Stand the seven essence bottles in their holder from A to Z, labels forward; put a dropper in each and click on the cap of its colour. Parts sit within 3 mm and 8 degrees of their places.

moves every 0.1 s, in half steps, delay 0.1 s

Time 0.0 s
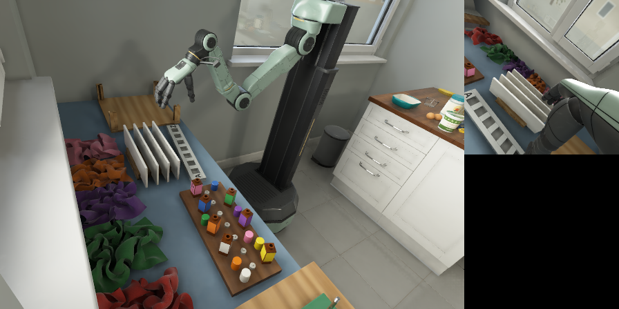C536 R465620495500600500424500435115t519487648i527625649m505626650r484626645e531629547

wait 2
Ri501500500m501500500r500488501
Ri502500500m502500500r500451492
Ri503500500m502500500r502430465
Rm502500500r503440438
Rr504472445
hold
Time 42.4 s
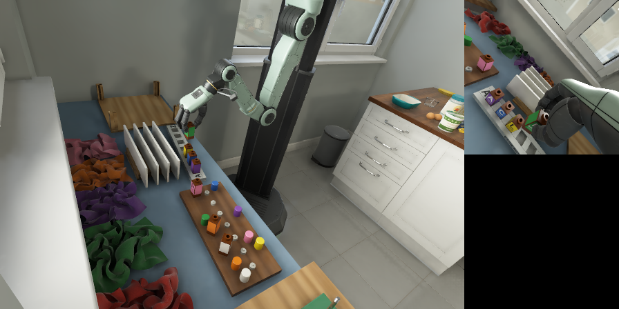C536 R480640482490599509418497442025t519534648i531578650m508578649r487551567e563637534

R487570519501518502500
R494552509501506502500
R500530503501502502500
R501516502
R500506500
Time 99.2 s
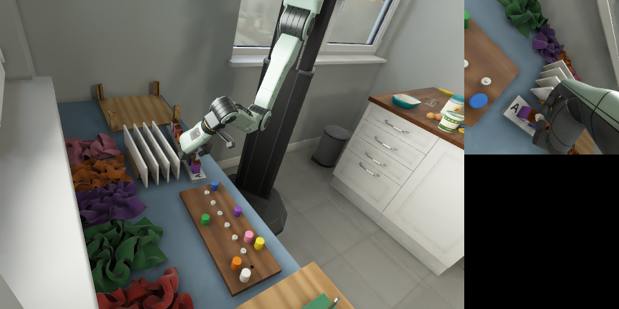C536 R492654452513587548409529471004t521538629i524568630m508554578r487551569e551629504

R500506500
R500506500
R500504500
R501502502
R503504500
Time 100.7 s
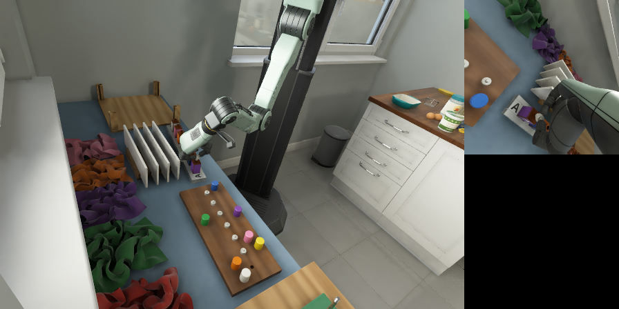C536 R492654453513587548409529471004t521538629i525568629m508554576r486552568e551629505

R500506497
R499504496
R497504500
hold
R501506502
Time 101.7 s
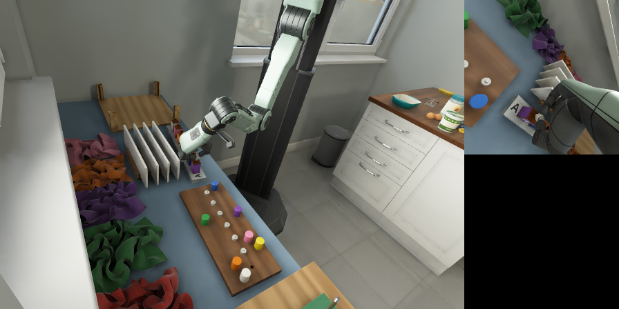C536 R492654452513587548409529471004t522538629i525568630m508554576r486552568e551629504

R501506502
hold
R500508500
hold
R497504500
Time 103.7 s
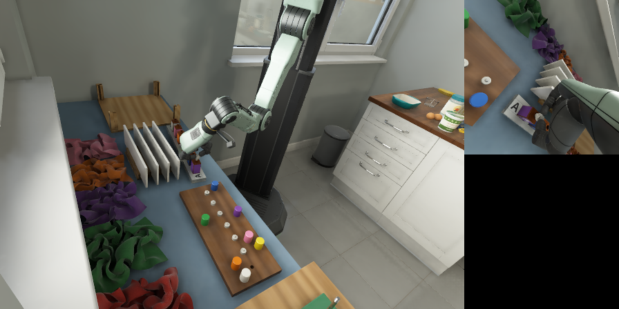C536 R492654453512587548409529471004t522538629i525568630m508554576r486552568e551629505

hold
R501506502
hold
R500508500
R503506500
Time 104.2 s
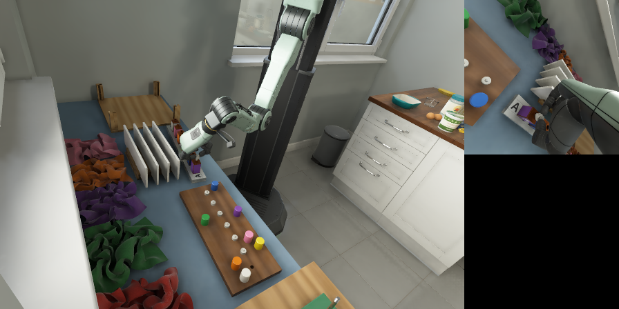C536 R492654453512587548409529471004t522538629i524568630m508554576r486552568e551629505

R504504499
R502504499
R500506500
hold
R500508500
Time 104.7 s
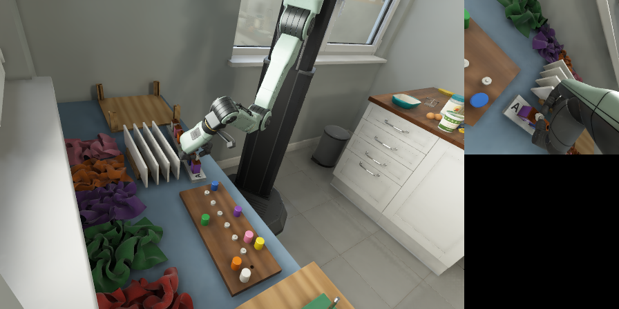C536 R492654453512587548409529471004t523539629i524569630m508554576r486552568e551629505

hold
R502504499
R503502498
R503504498
R502502496
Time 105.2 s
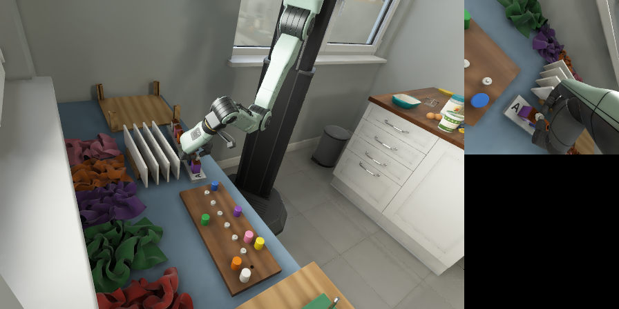C536 R492654452513587548409529471004t523539629i524569630m508554576r486552568e551629505

hold
R500502497
R499500498
R498500497
R499502498
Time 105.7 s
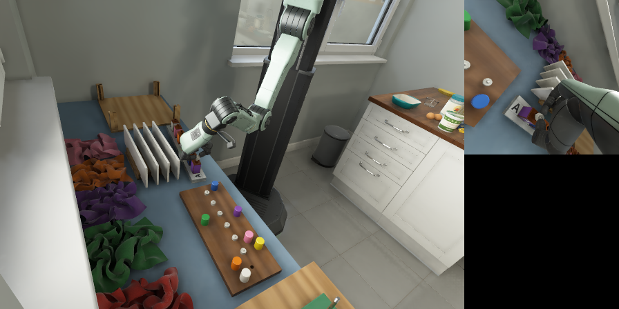C536 R492654452513587548409529471004t523539629i524569631m508554576r486552568e551629504

R498504501
R500506500
R500506500
R500504500
R497502500
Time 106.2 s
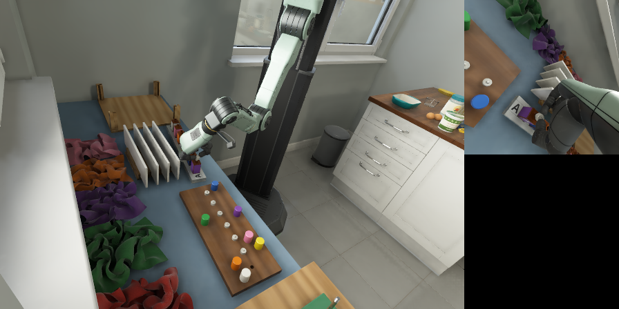C536 R492654452513587548409529471004t523539629i524569631m508554576r486552568e551629504

R494502499
hold
R498500501
R498500501
R497500502
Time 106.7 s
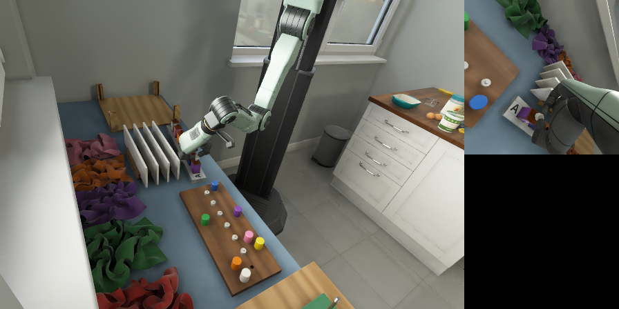C536 R491653452513587548409529471003t523539629i524569631m508554576r486552568e550629504

R498498504
R500500503
R500504500
R500506500
R500506500
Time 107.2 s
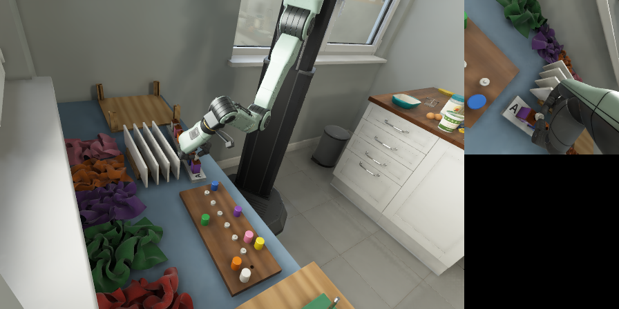C536 R491654452513587548409529471003t523539629i524569631m508554576r486552568e550629504

R500506500
R502506499
R501504502
R501502504
hold
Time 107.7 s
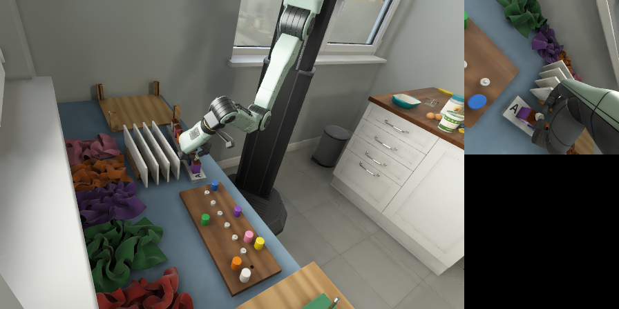C536 R491654452512587548409529471003t523539628i524569631m508554576r486552568e551629504

R501500504
R502500503
R501504502
hold
R500506500t500505498i501496498
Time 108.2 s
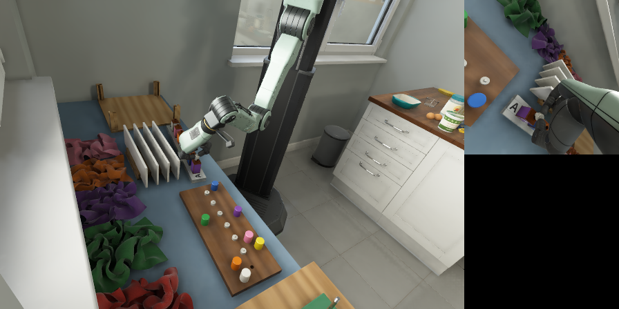C536 R491654453512587548409529471003t523539629i524569631m508554576r486552568e551629505

hold
R503504500
R504500502
R501502502
hold
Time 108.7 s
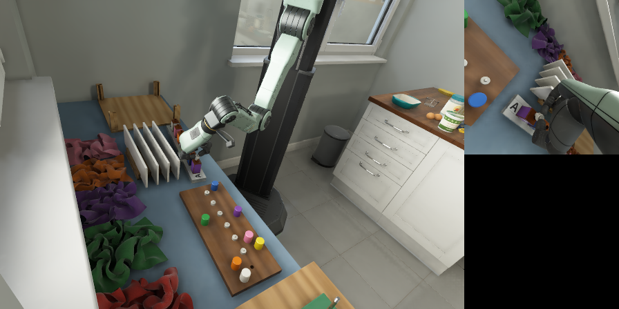C536 R492654453513587548409529471003t523539629i525569630m508554576r486552568e551629505

R500506500
hold
R501506502
R503506500
R506504501
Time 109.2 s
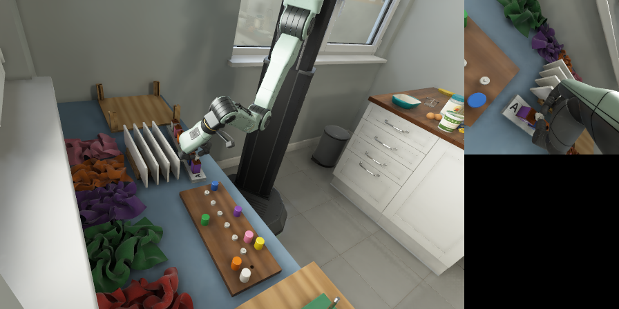C536 R491654453512587548409529471003t522539629i525569630m508554576r486552568e551629505

R504502502
R501504502
R498506501
R500508500
hold
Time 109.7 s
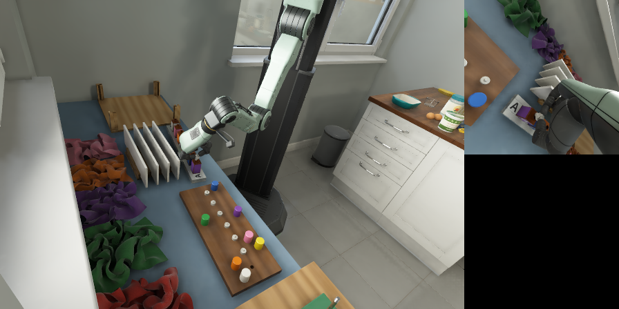C536 R491654453512587548409529471003t522539629i525569630m508554576r486552568e551629505

R504506502
R506504501
R504504499
R500506500
hold
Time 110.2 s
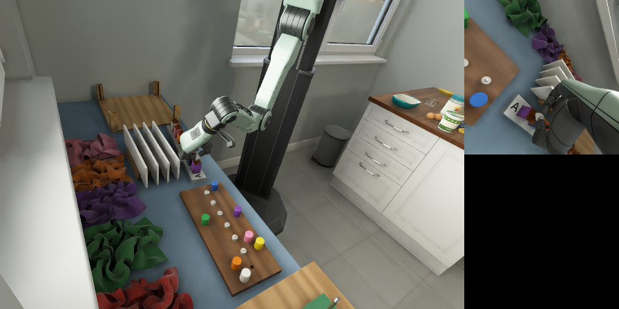C536 R492654453512587548409529471003t522539629i525569630m508554576r486552568e551629505

hold
hold
R504504499
R504502499
R503504500
R500506500
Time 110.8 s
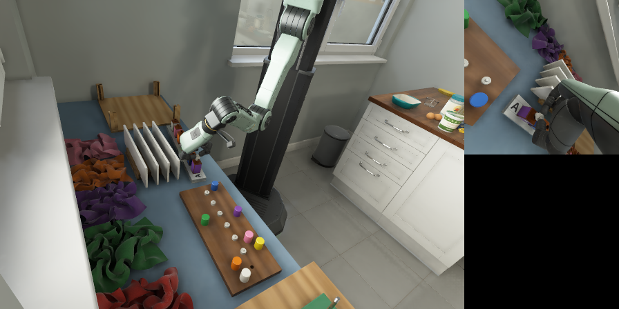C536 R492654453512587548409529471003t522539629i525569630m508554576r486552568e551629505

hold
R501508502
hold
R506504498
R504504499
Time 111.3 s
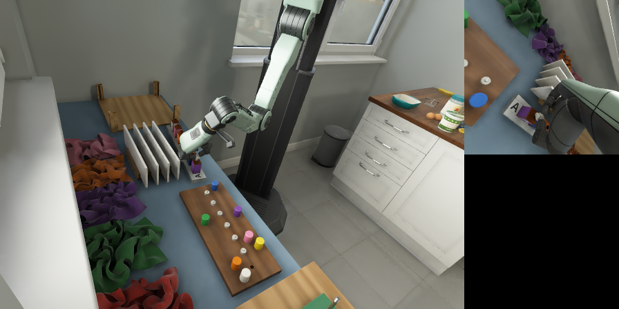C536 R492654453512587548409529471004t522539628i525569630m508554576r486552568e551629505

R500506500
hold
hold
Rt501506497i500497500
R503504500
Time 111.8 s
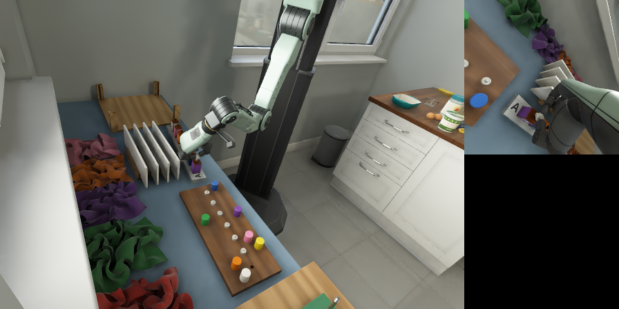C536 R492654453512587548409529471003t522539629i525569630m508554576r486552568e551629505

R505502497
R505502497
R505502497
R503500498
R500502497
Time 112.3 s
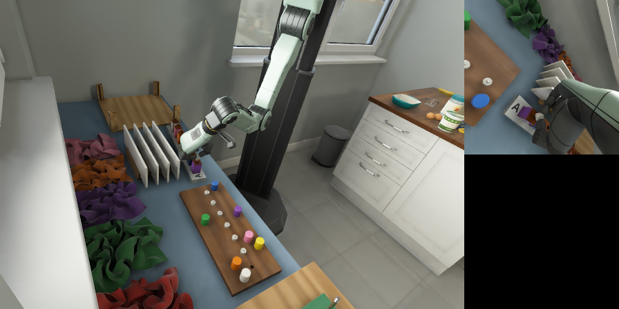C536 R493654452513587548409529471003t522539628i524569631m508554576r486552568e551629504

R499500498
R496498498
R497502500
R500504500
R500506500
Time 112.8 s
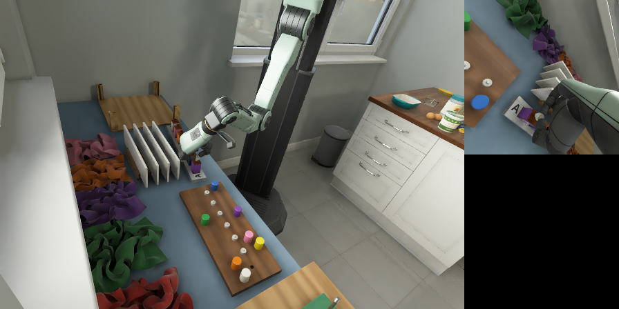C536 R492654452513587548409529471003t522540628i524570631m508554576r486552568e551629504

R500506500
R501506502
R498506501
R497502500
R500502500
